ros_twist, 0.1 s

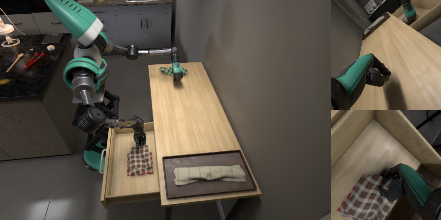R 270 -374 773, -1 -61 -79, 0 79 -61, 29, tips 15 24 124, 21 69 126, 4 69 125, -13 68 122, -27 70 109. L 587 120 932, 0 -7 -100, -7 100 -7, 0, tips 12 -41 123, 22 -47 125, 4 -51 125, -13 -51 122, -28 -53 109. Base. Camera 354 -1139 1863, 9 71 -70, 99 -12 0

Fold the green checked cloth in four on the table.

right_twist: {linear: {x: 0.000, y: 0.030, z: 0.003}, angular: {x: 0.00, y: 0.00, z: 0.00}}
right_gripper: {position: 0.028}
right_thumb: {thumb_x: 0.000, thumb_y: 0.000, thumb_z: 0.000}
right_index: {index_x: 0.000, index_y: 0.000, index_z: 0.000}
right_middle: {middle_x: 0.000, middle_y: 0.000, middle_z: 0.000}
right_ring: {ring_x: 0.000, ring_y: 0.000, ring_z: 0.000}
right_little: {little_x: 0.000, little_y: 0.000, little_z: 0.000}
left_twist: {linear: {x: 0.000, y: 0.000, z: 0.000}, angular: {x: 0.00, y: 0.00, z: 0.00}}
left_gripper: {position: 0.000}
left_thumb: {thumb_x: 0.000, thumb_y: 0.000, thumb_z: 0.000}
left_index: {index_x: 0.000, index_y: 0.000, index_z: 0.000}
left_middle: {middle_x: 0.000, middle_y: 0.000, middle_z: 0.000}
left_ring: {ring_x: 0.000, ring_y: 0.000, ring_z: 0.000}
left_little: {little_x: 0.000, little_y: 0.000, little_z: 0.000}
cmd_vel: {linear: {x: 0.000, y: 0.000}, angular: {z: 0.00}}
